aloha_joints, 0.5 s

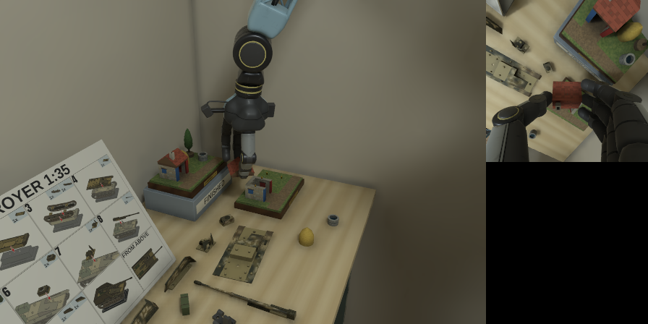R joints -34 67 15 92 -44 19 78, 581 508 143, 10 9 -99, 99 4 11, 51, tips 0 -38 176, 30 33 178, 0 36 179, -30 34 178. Torso joints 820. Camera -302 631 610, 88 -13 -47, -15 -99 -1
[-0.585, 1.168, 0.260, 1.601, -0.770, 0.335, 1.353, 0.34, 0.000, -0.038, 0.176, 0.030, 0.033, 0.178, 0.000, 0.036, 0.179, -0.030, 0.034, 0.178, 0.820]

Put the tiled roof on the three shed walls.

[-0.645, 1.154, 0.141, 1.610, -0.622, 0.314, 1.617, 0.23, 0.000, -0.035, 0.175, 0.030, 0.033, 0.178, 0.000, 0.032, 0.177, -0.030, 0.033, 0.179, 0.820]
